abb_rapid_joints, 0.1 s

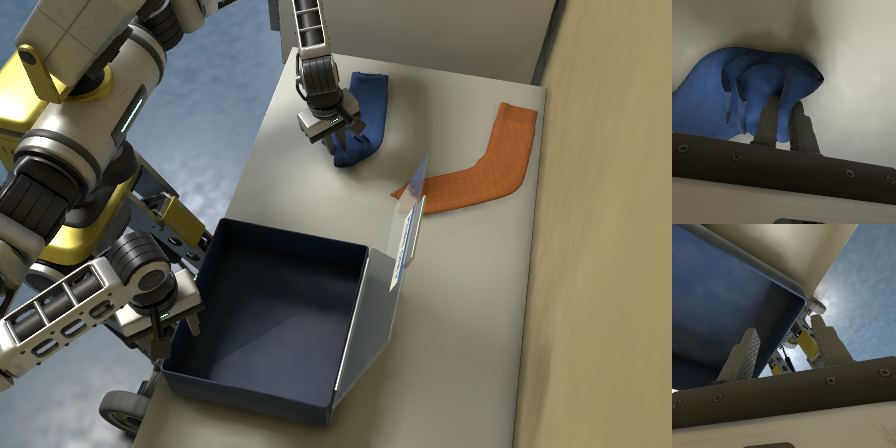R joints 140 80 -121 133 -71 98 97, 290 -300 994, 0 0 -100, -71 -71 0, 58. L joints 101 57 -113 122 -101 78 22, 387 241 857, 11 11 -99, -69 -70 -16, 14. Torso joints 356. Base. Camera 654 -687 1953, -16 55 -82, 96 28 0
T_ROB_R: MoveAbsJ [140.4,80.4,-121.2,133.3,-71.5,98.1,97.2], vmax, fine, tool0;
T_ROB_R: g_MoveTo 58.2;
T_ROB_L: MoveAbsJ [101.4,56.8,-113.2,122.3,-100.9,78.3,22.1], vmax, fine, tool0;
T_ROB_L: g_MoveTo 13.5;
Set_torso [356.1];
Set_base [0.0,0.0,0.0];

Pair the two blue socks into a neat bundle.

T_ROB_R: MoveAbsJ [140.4,80.2,-121.2,133.1,-71.3,98.1,97.2], vmax, fine, tool0;
T_ROB_L: MoveAbsJ [100.8,56.8,-113.5,121.6,-100.9,77.9,21.7], vmax, fine, tool0;
T_ROB_L: g_MoveTo 6.8;
